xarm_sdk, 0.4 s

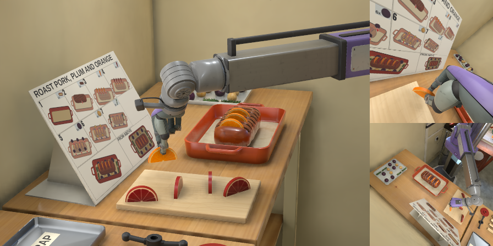R 589 535 89, 0 0 -100, 75 -66 0, 0, tips 16 39 121, 17 58 121, 7 33 75, -8 29 68, -17 31 60. Base. Camera -222 1684 648, 51 -79 -33, -84 -54 -2
arm.set_servo_cartesian([588.8, 535.1, 89.4, 180.0, 0.1, 48.5])
arm.set_gripper_position(0)
arm.move_thumb(15.5, 39.0, 121.3)
arm.move_index(16.6, 57.6, 121.3)
arm.move_middle(6.7, 32.6, 75.4)
arm.move_ring(-7.8, 29.3, 67.6)
arm.move_little(-16.8, 30.8, 59.9)
base.move(0.0, 0.0, 0.0)

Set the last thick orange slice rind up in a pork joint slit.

arm.set_servo_cartesian([585.9, 424.3, 123.0, 180.1, 0.0, 38.8])
arm.move_thumb(16.4, 46.3, 118.7)
arm.move_index(17.4, 51.4, 119.3)
arm.move_middle(6.6, 33.1, 73.6)
arm.move_ring(-8.0, 29.4, 65.7)
arm.move_little(-15.9, 30.8, 60.6)
base.move(-0.3, 0.0, 0.0)
